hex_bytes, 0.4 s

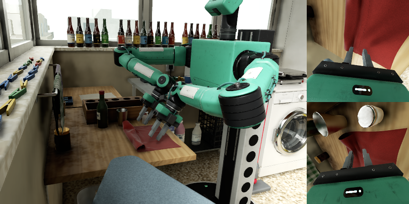R -38 399 1047, -51 84 -17, 80 54 27, 29. L 21 402 887, -50 85 -17, 80 53 28, 28. Camera 450, 1 28 96, 100 -3 0

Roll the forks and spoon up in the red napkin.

7F791D6BC4D88067F8BD67F89136B14CE8007FBBDE
